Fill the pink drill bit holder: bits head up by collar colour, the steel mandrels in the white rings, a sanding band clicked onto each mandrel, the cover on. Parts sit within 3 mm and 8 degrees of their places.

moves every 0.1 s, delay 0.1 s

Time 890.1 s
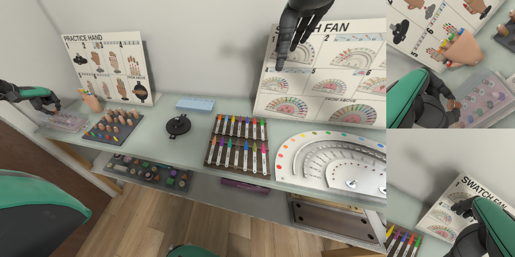C547 R552537343500600500540500592096t515488623i521606624m504606625r487607622l472604602e593523260 L347582365479597510470504405005t515468624i516441625m506455563r489457556l478458551e381519263

L500503499
L500502499
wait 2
Lt500491498i501508498
Lt500496499i500503499
Lt500501500i500499500
L500501500500500499500t500501500
Lt500502500i500499500
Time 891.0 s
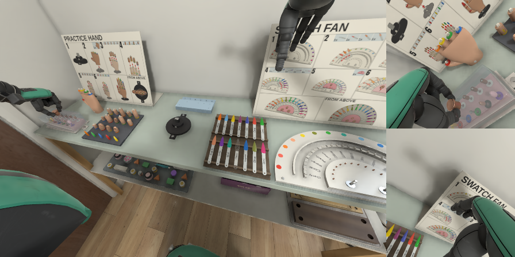C547 R552537343500600500540500592096t515488623i521606624m504606625r487607622l472604602e593523260 L347583365479597510471504405007t515469624i516439625m506455563r489457556l478458551e381520263

Lt500502500i500498500
Lt501505500i500495500m500500501
Lt501508500i500493500m500500502r500500503l500500503
Lt501509500i500494500m500501507r500502506l501502505
Lt500509501i499496500m500500506r500501504l501503504
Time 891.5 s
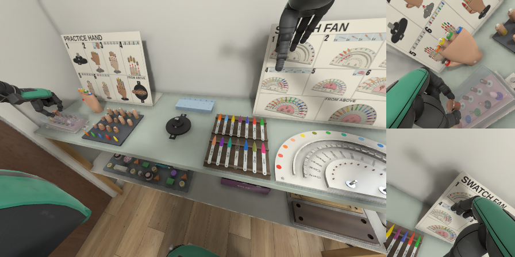C547 R552537343500600500540500592096t515488623i521606624m504606625r487607622l472604602e593523260 L347583365480597510471504405014t515474623i516433625m506455564r490457558l478458553e381520263

Lt500507501m500500506r500502505l501502504
Lm500500505r500501504l500500503
L499500500m500501504r501502503
L499494500m500501503r500500502l500500502
L500486500r500500502
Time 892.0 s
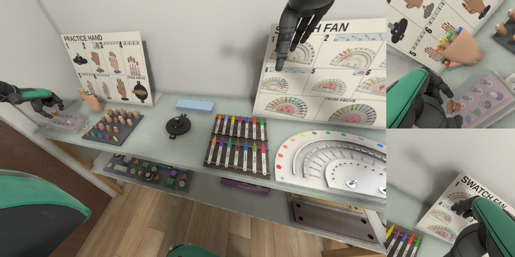C547 R552537343500600500540500592096t515488623i521606624m504606625r487607622l472604602e593523260 L347583365480597510471504405022t515480624i515431625m507456573r490460564l478460558e381520263

L500472498t500497500e502487497
L499461495t500495500
L497457488
L494461479
L493471477
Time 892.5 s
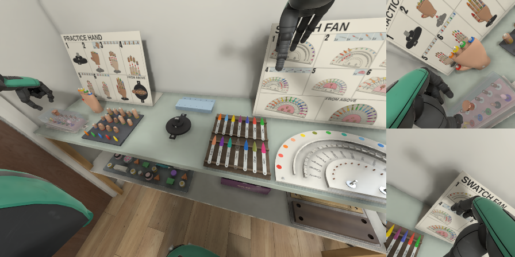C547 R552537343500600500540500592096t515488623i521606624m504606625r487607622l472604602e593523260 L346567362480597511471504405018t515477624i515430625m507457574r490460566l478461559e382512258

L494481481
L497491489
L498497496499500500500
hold
L500500500
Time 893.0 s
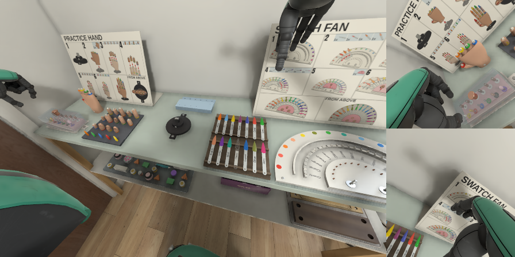C547 R552537343500600500540500592096t515488623i521606624m504606625r487607622l472604602e593523260 L344561355480597510471504405018t515477624i515430625m507457574r490460566l478461559e382510254

hold
hold
hold
hold
hold
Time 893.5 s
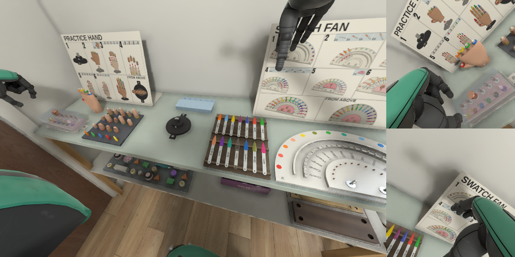C547 R552537343500600500540500592096t515488623i521606624m504606625r487607622l472604602e593523260 L345561355480597510471504404018t515476624i515430625m507457574r490460566l478461559e382510254

hold
hold
hold
hold
hold
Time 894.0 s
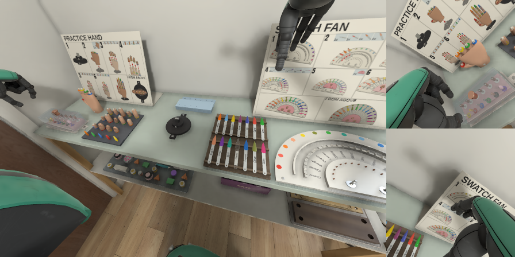C547 R552537343500600500540500592096t515488623i521606624m504606625r487607622l472604602e593523260 L345561355480597510471504404018t515476624i515430625m507457574r490460566l478461559e382510254

done
